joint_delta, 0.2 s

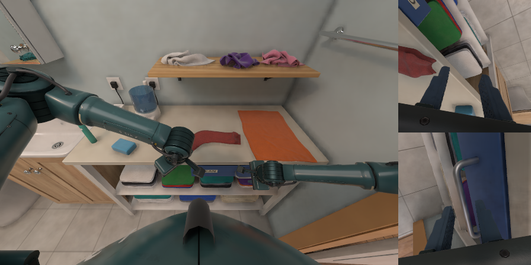R joints 68 55 -111 112 -148 53 -8, 429 -241 823, 42 1 -91, 91 1 42, 30. L joints 99 21 -114 120 -106 87 -34, 382 102 979, 26 27 -92, -72 70 0, 42. Torso joints 471. Base. Head 0 43. Camera 112 0 1404, 73 0 -68, 0 -100 0

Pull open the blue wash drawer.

R495495501487499492498500 B500500500
